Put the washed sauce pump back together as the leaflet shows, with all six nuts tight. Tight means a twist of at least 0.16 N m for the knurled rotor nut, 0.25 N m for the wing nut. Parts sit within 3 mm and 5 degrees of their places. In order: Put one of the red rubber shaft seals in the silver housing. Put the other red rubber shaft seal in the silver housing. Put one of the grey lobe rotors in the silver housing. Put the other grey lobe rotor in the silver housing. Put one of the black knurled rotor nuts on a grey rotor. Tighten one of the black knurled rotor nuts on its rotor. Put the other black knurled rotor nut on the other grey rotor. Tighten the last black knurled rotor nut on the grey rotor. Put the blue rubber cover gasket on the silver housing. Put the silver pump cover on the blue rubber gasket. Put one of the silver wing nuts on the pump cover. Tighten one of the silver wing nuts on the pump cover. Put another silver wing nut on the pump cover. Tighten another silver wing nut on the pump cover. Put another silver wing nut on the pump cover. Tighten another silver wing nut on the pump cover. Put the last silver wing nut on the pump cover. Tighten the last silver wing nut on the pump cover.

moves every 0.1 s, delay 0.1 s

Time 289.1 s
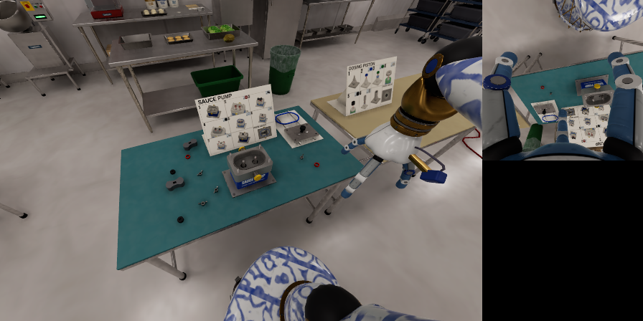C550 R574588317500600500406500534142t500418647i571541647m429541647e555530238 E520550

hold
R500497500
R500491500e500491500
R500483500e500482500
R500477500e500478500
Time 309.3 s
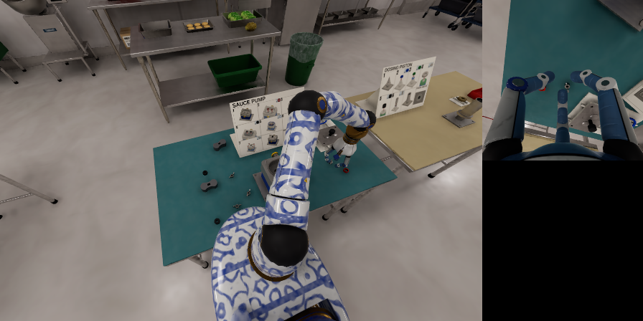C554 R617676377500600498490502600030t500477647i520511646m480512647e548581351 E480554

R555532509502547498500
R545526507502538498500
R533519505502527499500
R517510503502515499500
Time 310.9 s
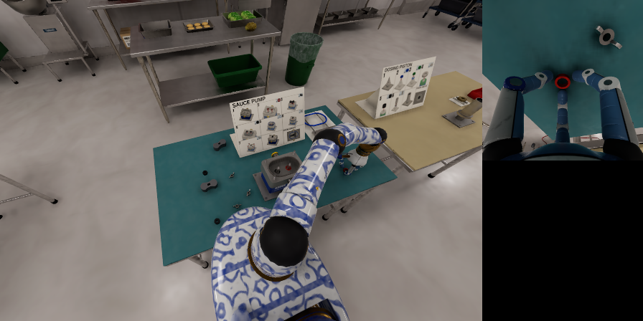C554 R639697380500600500551500586036t500474647i523513646m478513647e570608347 E480554

hold
Rt500506500i496498500m505497500
hold
Rt500506500i496498500
Rt500506500i496498500m505497500
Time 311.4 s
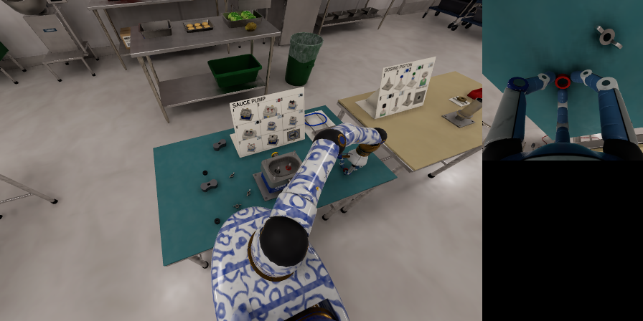C554 R639697380500600500551500586026t500480647i519511646m482510647e570607347 E480554

Rt500506500i496498500m505497500
Rt500503500i496498500m502499500
Rt500503498i498499499m503498498
Rt500504498i496497498m505497497
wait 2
R500495500
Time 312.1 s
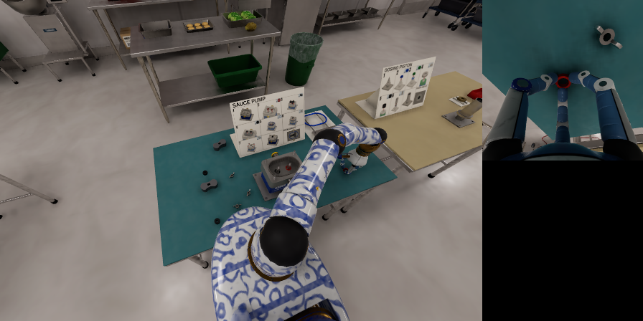C554 R639697380500600500551500586022t500482647i517510647m484509647e570607347 E480554

R497487500
R485478497501503500500e480478510
R470472494500507500500
R458468493499509500500
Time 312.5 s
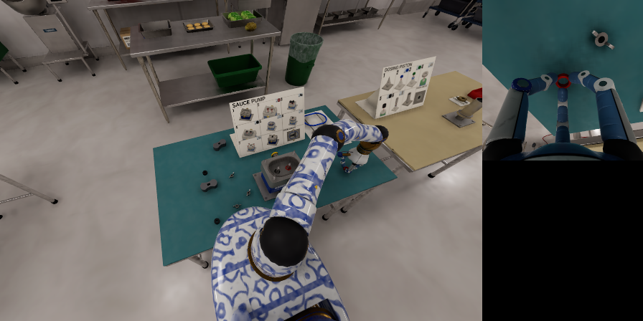C554 R634691379500600501554499584022t500482647i517510647m484509647e561598351 E480554

R451467491499511501500
R448467490499511501500e448460504
R447466490499511500500e447464500
R447466490499511501500e448466494
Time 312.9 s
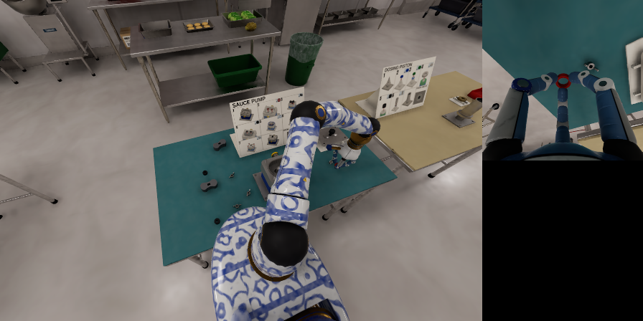C554 R613676375501600501566499575022t500482647i517510647m484510647e538579352 E480554

R447467490499511501500e451468489
R448467490499511501500e451470485
R448467490499511501500e452473481
R447469490499511501500e452476477
